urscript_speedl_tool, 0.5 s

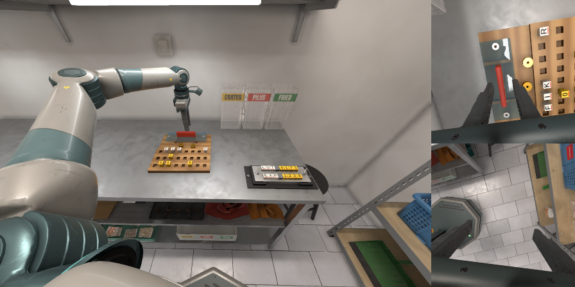R 571 312 -28, 0 100 0, 91 0 -41, 128. L -155 446 659, 1 100 0, 0 0 -100, 40. Base. Head 24 41. Camera 550, 0 66 75, 100 0 0

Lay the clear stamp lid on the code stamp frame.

speedl(in_tool([0.000, 0.000, 0.000, 0.00, 0.00, 0.00]), a=5) # right
rq_move(0) # right
speedl(in_tool([-0.004, -0.003, -0.001, 0.00, 0.00, 0.00]), a=5) # left
rq_move(176) # left
set_base([0.000, 0.000, 0.000])
set_head([0.00, 0.00])
